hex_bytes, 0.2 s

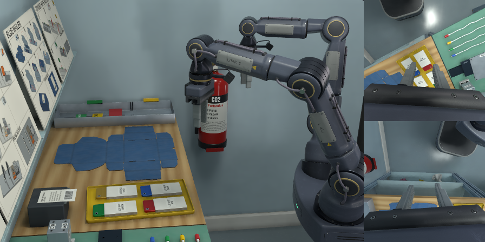R 254 555 1801, 1 100 0, 24 0 -97, 45. L 56 530 1332, 0 100 0, -43 0 -90, 36. Base. Camera 1641, 0 37 93, 100 0 0

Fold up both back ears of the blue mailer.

5FA86D90F8197FF679DB577476D93E7FA812969DA5800800800
